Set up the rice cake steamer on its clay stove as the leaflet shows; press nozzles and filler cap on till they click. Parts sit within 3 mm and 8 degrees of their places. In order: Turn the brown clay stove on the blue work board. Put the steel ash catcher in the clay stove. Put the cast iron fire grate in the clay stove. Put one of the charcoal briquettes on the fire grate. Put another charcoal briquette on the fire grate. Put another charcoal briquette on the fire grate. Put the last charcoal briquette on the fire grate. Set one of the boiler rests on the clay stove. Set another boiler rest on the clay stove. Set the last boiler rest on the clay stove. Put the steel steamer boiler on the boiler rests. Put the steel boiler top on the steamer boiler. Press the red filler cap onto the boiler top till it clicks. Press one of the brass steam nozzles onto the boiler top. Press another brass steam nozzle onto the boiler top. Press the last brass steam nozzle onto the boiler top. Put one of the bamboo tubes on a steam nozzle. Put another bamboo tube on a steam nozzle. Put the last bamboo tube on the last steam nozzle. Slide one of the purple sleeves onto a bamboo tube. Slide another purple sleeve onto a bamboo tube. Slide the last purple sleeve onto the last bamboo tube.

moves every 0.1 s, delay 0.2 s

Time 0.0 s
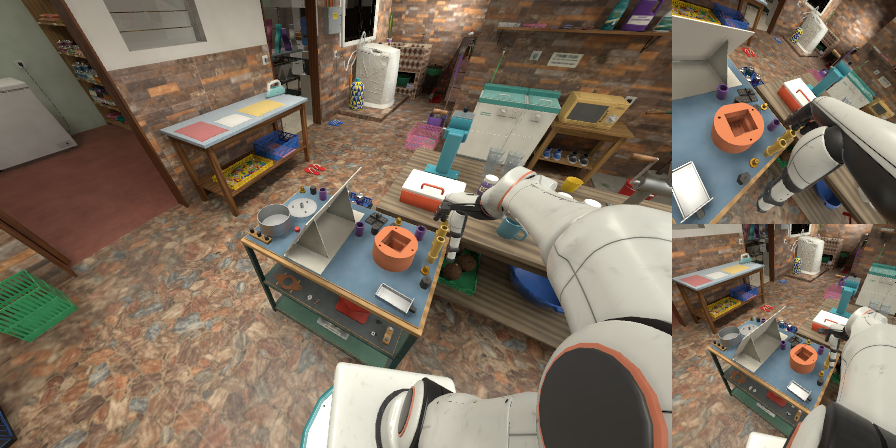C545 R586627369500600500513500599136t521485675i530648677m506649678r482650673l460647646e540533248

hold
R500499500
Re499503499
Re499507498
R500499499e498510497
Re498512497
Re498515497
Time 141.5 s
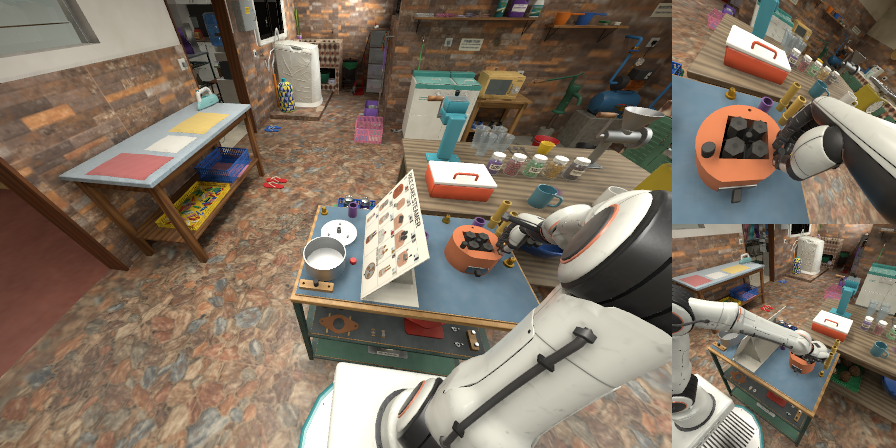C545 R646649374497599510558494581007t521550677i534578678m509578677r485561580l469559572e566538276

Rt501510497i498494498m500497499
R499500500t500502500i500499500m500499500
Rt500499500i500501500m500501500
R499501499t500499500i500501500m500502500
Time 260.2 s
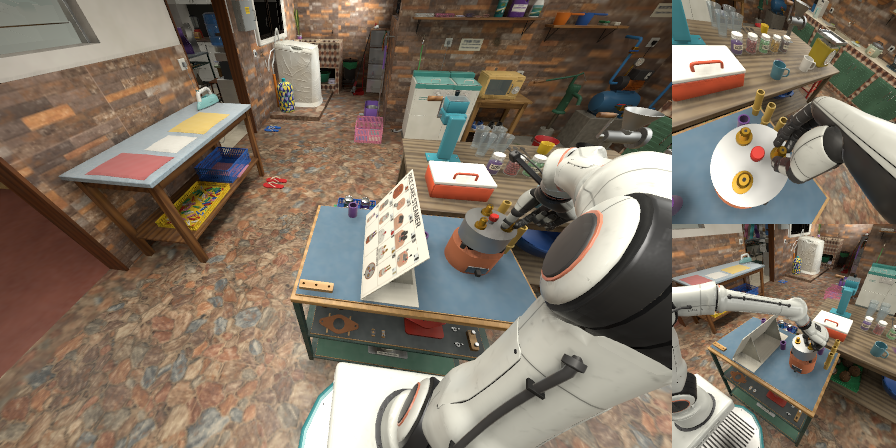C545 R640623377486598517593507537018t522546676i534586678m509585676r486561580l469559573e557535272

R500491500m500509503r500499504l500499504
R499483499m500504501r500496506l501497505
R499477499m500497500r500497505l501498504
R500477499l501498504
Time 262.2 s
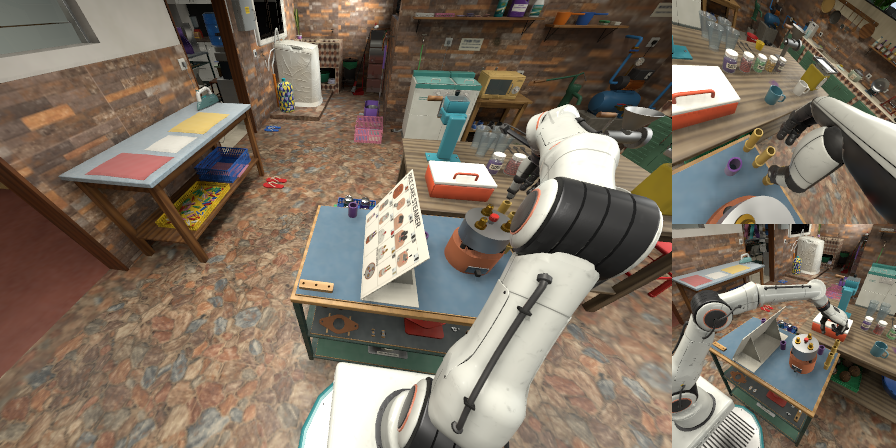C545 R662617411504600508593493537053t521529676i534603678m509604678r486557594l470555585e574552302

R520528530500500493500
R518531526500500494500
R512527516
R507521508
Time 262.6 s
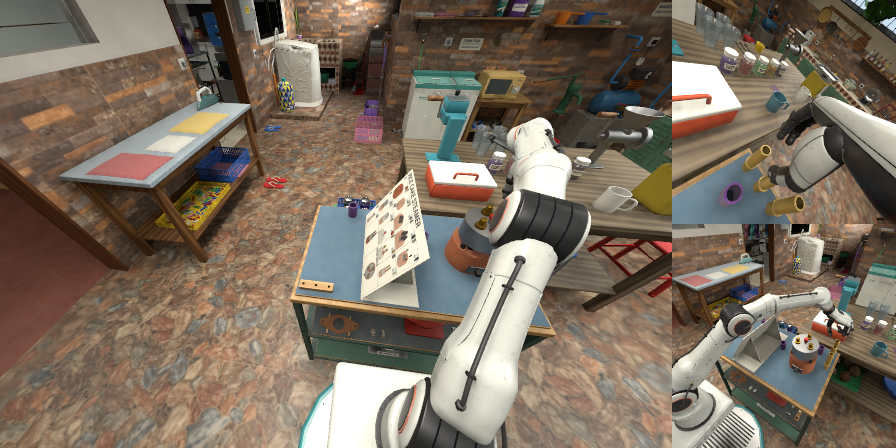C545 R671629424512599505592487537053t522529676i534603678m509604678r486557594l470555585e581567316

R503510502502500498500
hold
hold
hold
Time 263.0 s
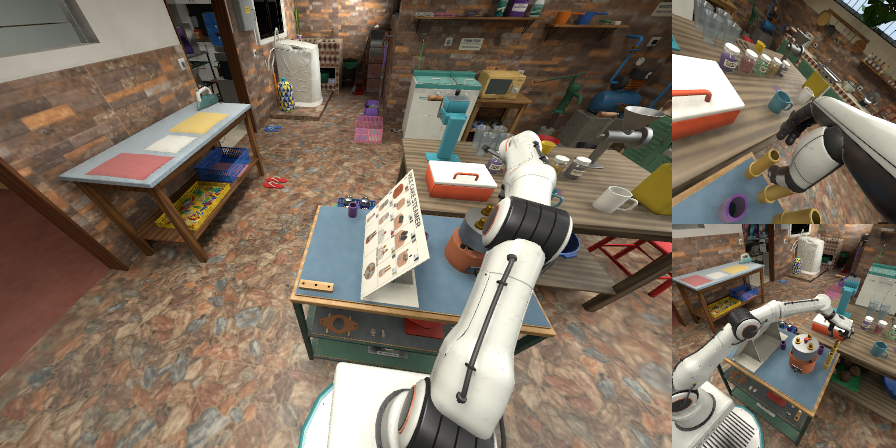C545 R674635427514599506592485537053t522529676i534603679m509604678r486557594l470555585e582570317

R501511500t500503500i500495500m500497500
R503521500t500505500i500493500m500495500
R503527500t500505500i500493500m500495500
R503522500500500499500t500504500i500493500m500495500
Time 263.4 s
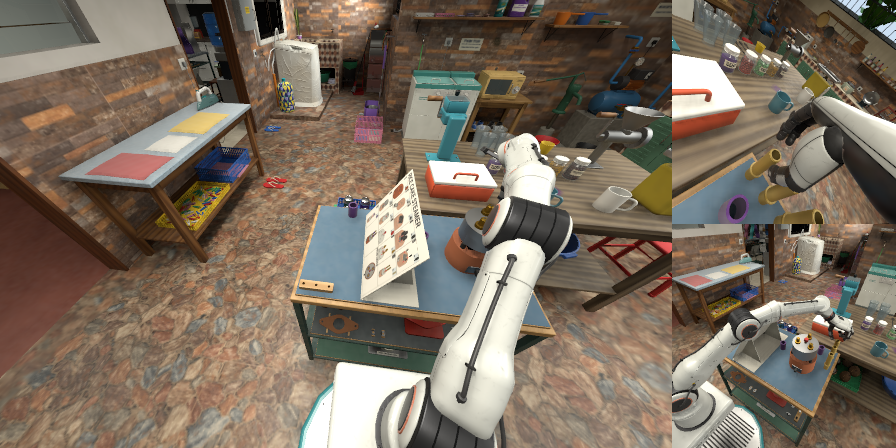C545 R674640427514599506592485537047t522532677i534599679m509601678r486557594l470555585e582572318

R502513500t500504500i500493500m500495500
Ri500493500m500495500
Rt500504500i500493500m500495500
Rt499504500i500493499m500495500
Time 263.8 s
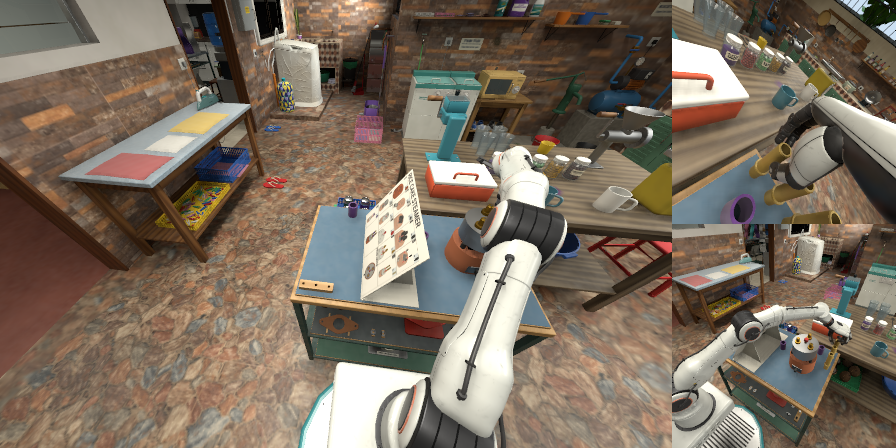C545 R675647427515599506592484537034t522537677i534590679m509594678r486557594l470555585e583574319

Rt499504500i500493499m500495500
Rt500505500i500494500m500495500
Rt500501500i500495500m500494500
Rt500503499i499499499m500498499
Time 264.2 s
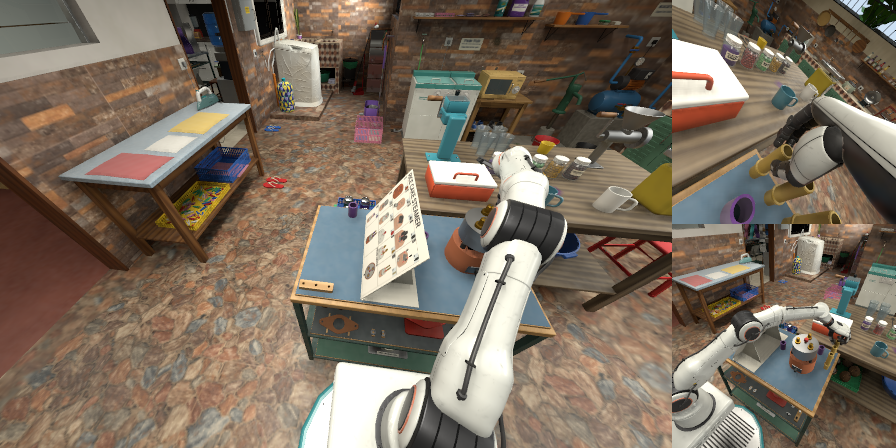C545 R675647427515599506592484537023t521541677i534582678m509589678r486557594l470555585e583574319

Rt501510498i499498499m500497498r500501497l500501497
Rt502516496i498496498m500495497r500500496l501500496
Rt501516496i499494498m500494497r500500496l501501496
Rt501515496i498492497m500491497r500500496l501501496
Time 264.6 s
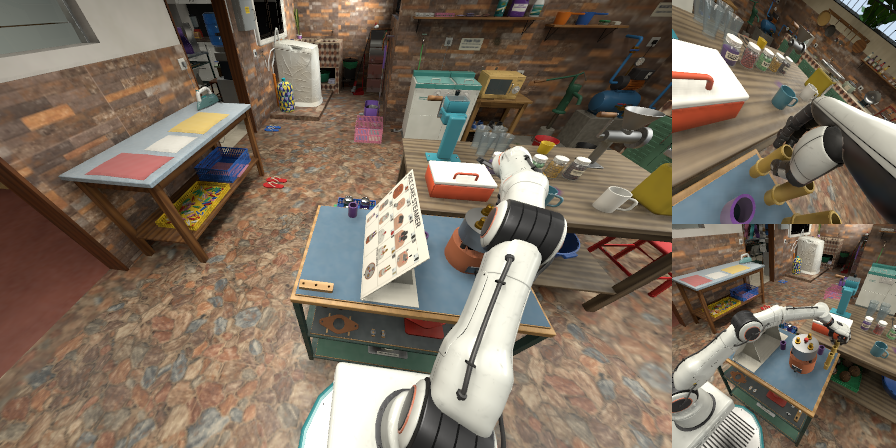C545 R675647427515599506592484537020t522543676i534581678m509588678r486557590l470556581e583574319

Rr500500496l501501496
Rr500501496l500501497
Rt501515496i499493498r500501496l500501497
hold
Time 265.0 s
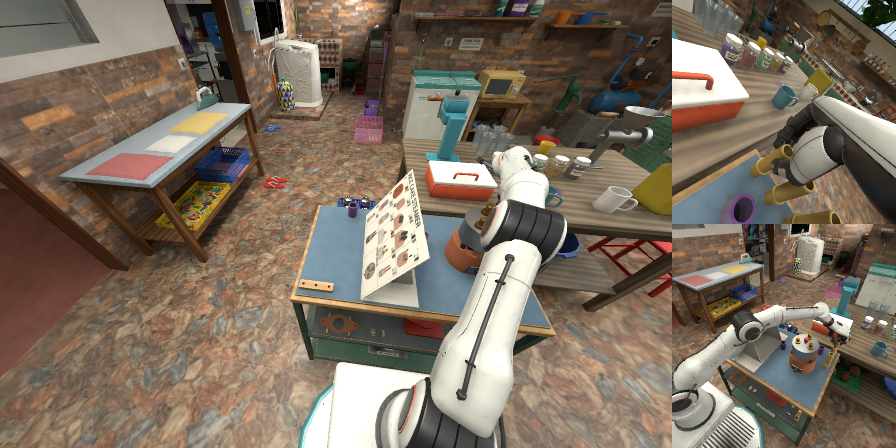C545 R675647427515599506592484537020t521543676i533581678m509588678r486557586l470557577e583574319

R499493499r499501496l500501497
R499482499
R498468499
R496456498r500502498l500501498
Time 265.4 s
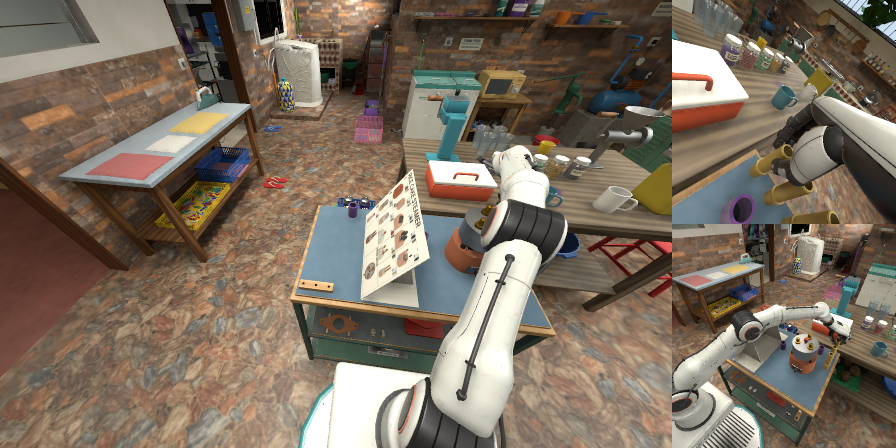C545 R675644427515599506592484537020t521543676i534580678m509588678r486558581l469559574e583573319

R490449494
R484449490
R478453485
R474457482
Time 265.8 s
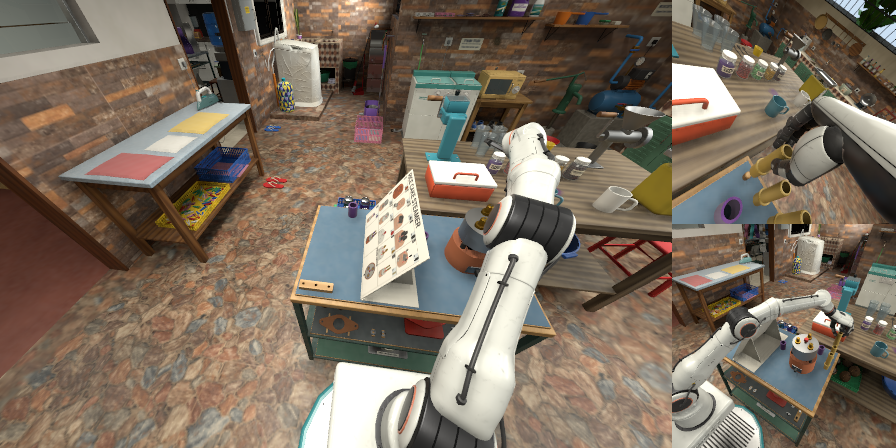C545 R670621424515599507592483537020t521543676i534580678m509588678r486560579l469560572e580566315

R471459479
R470461477
R469462476499501501500
R467462476
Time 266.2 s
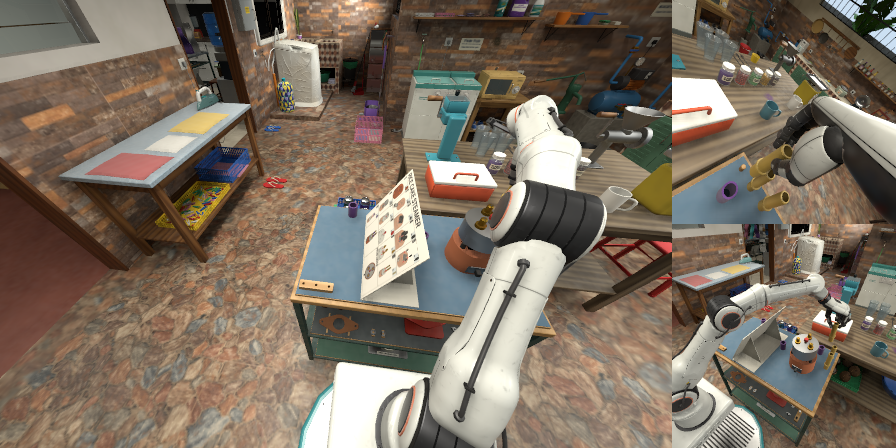C545 R658604416515599507592483536020t521543676i534580678m509587678r486560579l469560572e571553305

R466463475
R466465474
R466469474
R464475473
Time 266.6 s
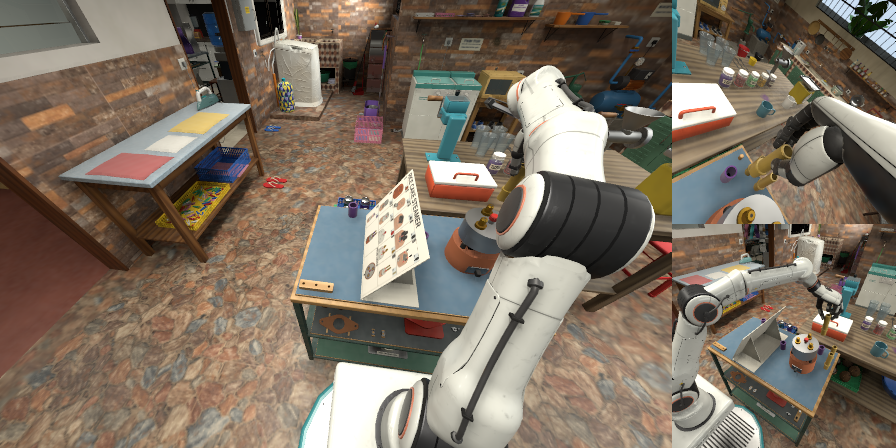C545 R644588405515599507592483536020t521543676i534580678m509587678r486560579l469560572e562543292

R469488477
R480506484
R490514492
hold
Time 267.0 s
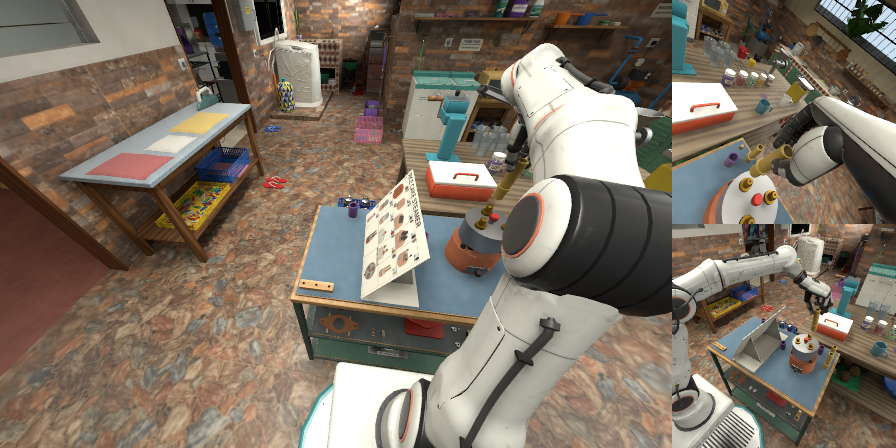C545 R633585398515599507592483536020t521543676i534580678m509587678r486560579l469560572e555537281

R500501499
hold
R500500499
hold
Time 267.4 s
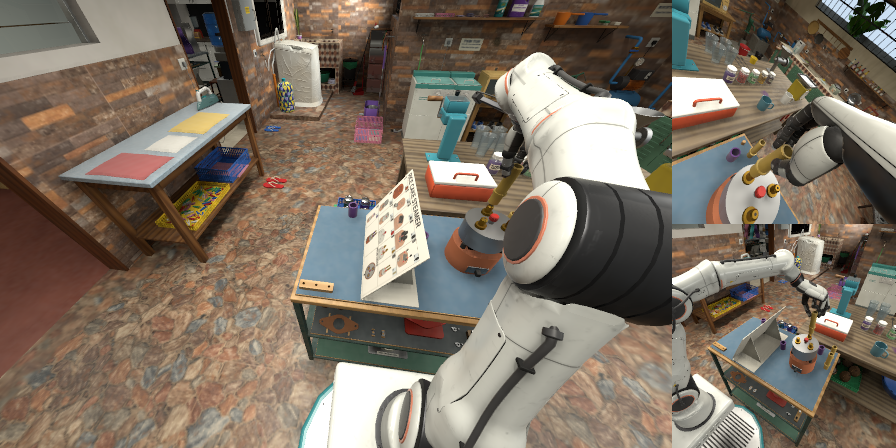C545 R633587397515599506592484536020t521543676i534580678m509587678r486560579l469560572e555537281

hold
R500501500499500501500
R500504501497500501500
R500505501497500501500
R500504501
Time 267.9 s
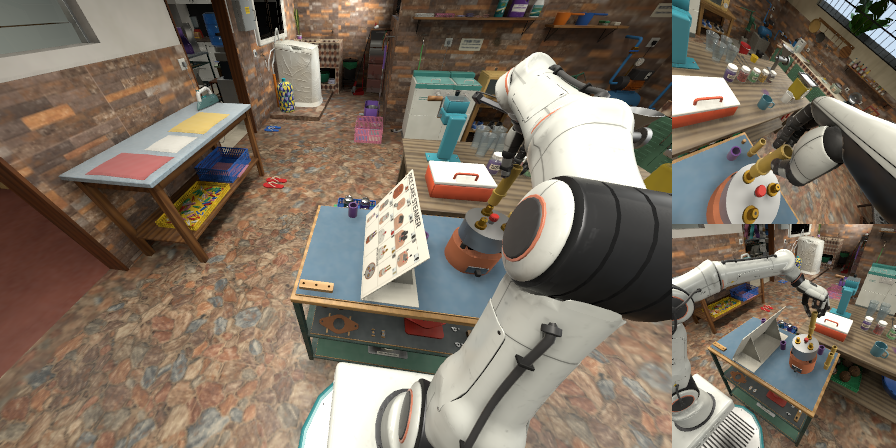C545 R633588397513599504592486536020t521543676i534580678m509587678r486560579l469560572e555537283

R500504500
R500505499499500501500
R500505499
R500504499
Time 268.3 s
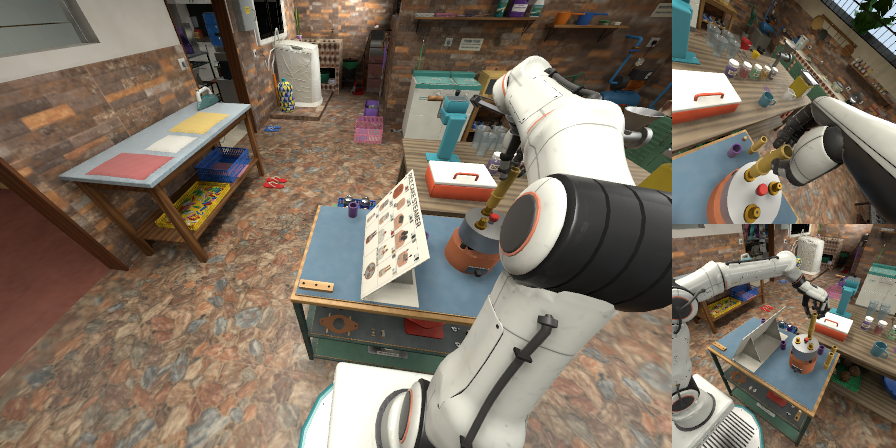C545 R633591398512599502592488537020t521543676i534580678m509587678r486560579l469560572e556538284

R499504499
R499504499
R500505499
R500504498
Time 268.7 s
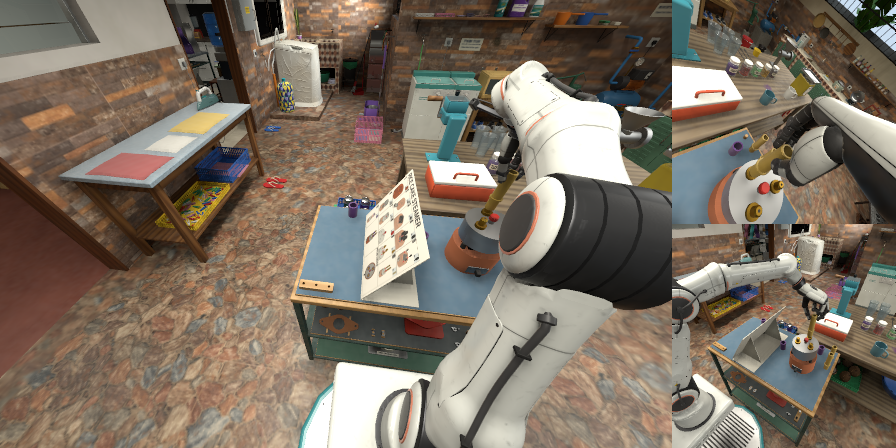C545 R633593398512599502592488537020t521543676i534580678m509587678r486560579l469560572e556538284

R500504498
R500504499
R500505499
R499505499
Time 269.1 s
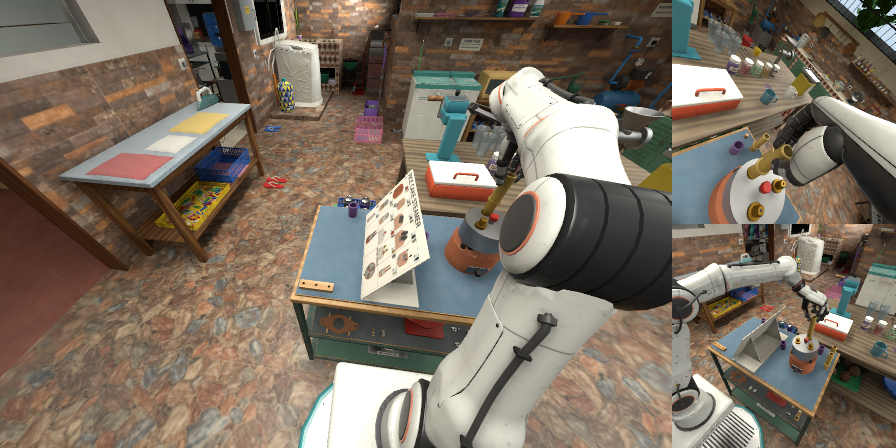C545 R633595398512599502592488537020t521543676i534580678m509587678r486560579l469560572e556538284

R499504498
R500499499
hold
R500499499
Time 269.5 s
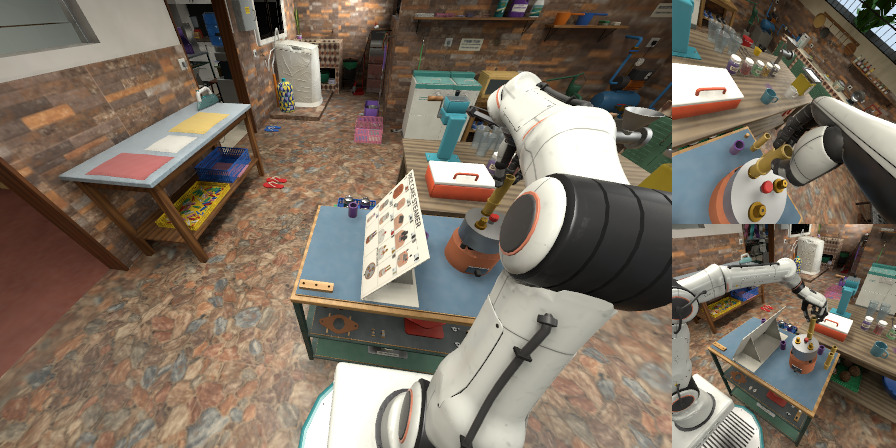C545 R633596398512599502592488537020t521543676i534580678m509588678r486560579l469560572e556538284

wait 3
R500500499t500510498i499496499m499494498
Rt500502500i500499500m500499500
Rt500499500i500501500m500501500
Rt500499500i500502500m500502500
Rt500498500i500502500m500502500
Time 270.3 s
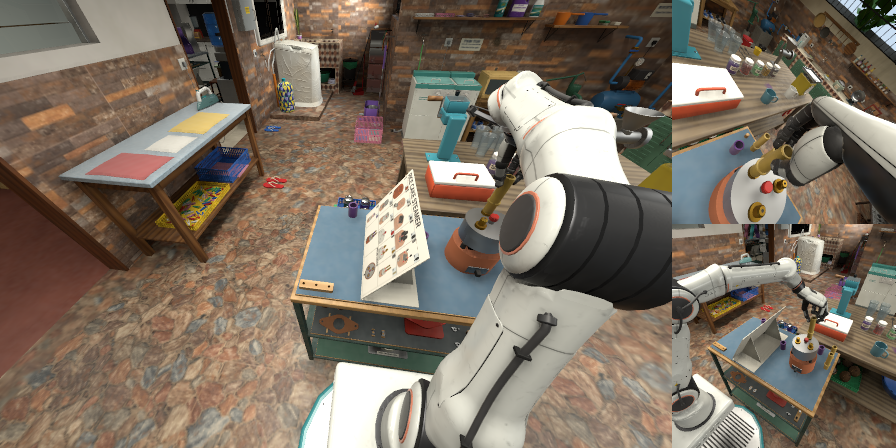C545 R633596398512599502592488537022t521541677i534581678m509589679r486560579l469560572e556538284

R499497499t500498500i500503500m500502500
R499487499t500494500i500509500m500506500r500499502l500499502
R500476499t500489500i500517500m500510500r500496505l501496504
R501464498t500489500i500518500m500512500r500498508l500498506
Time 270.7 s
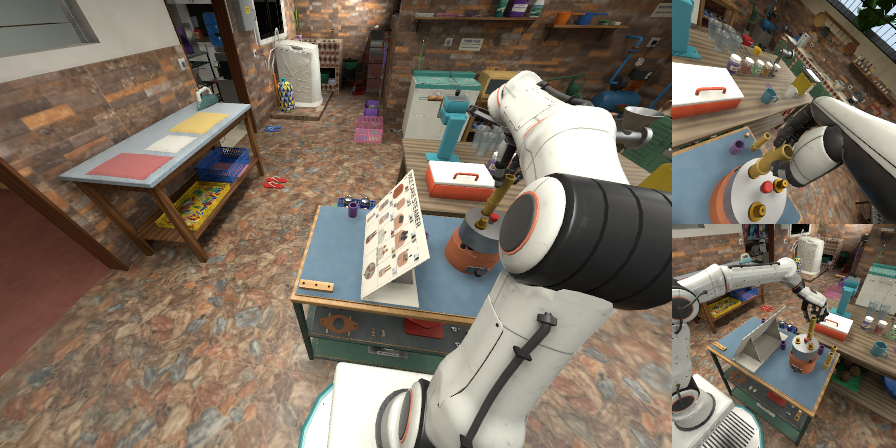C545 R633595398512599502592488537030t521538677i534586678m509592679r486560580l469559572e556538284

R504459497500499500500t500494500r500499506l501499504
R517474492501495503500t501499500m500503499r500500504l501499507
R533497486501491506500r500500503l501499506
R541518483502489508500r500500503l501499505
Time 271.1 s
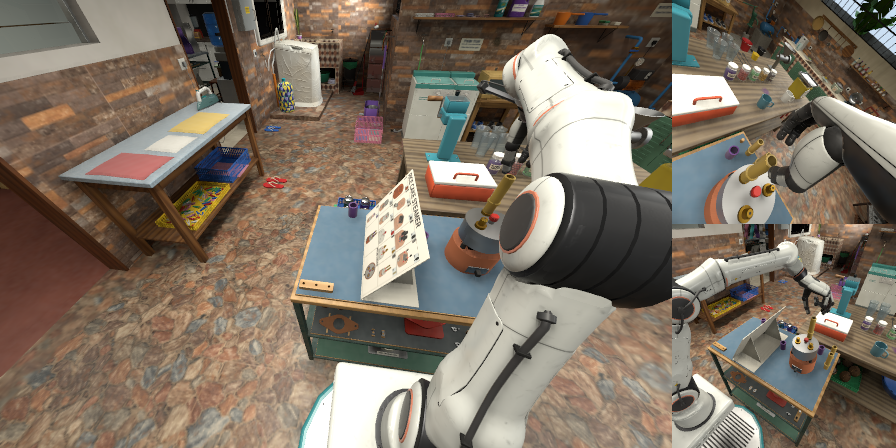C545 R636580397511599503591489540054t521528677i534603678m509604678r486557588l470556579e558538285

R540529484503489508500r500500503
R538535489503490508500r500500503
R537536496502490507500r500500503
R535538504501489507500
